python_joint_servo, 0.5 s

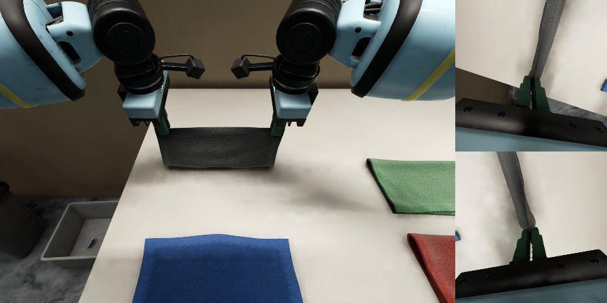R joints 134 27 -91 94 89 -89 -22, 572 -103 929, 22 0 -98, 98 0 22, 6. L joints 131 32 -87 97 86 -91 -25, 573 135 930, 22 0 -97, -97 1 -22, 6. Torso joints 316. Base. Head 0 46. Camera 223 0 1218, 70 0 -72, 0 -100 0
right.servo_j([2.340, 0.469, -1.583, 1.646, 1.548, -1.545, -0.391])
right.gripper.move(0.006)
left.servo_j([2.287, 0.550, -1.512, 1.689, 1.500, -1.594, -0.442])
left.gripper.move(0.006)
torso.move(0.316)
base.move(0.000, 0.000, 0.000)
head.move(0.000, 0.801)

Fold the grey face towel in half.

right.servo_j([2.307, 0.533, -1.607, 1.862, 1.447, -1.503, -0.234])
right.gripper.move(0.007)
left.servo_j([2.245, 0.620, -1.532, 1.904, 1.403, -1.553, -0.298])
left.gripper.move(0.007)
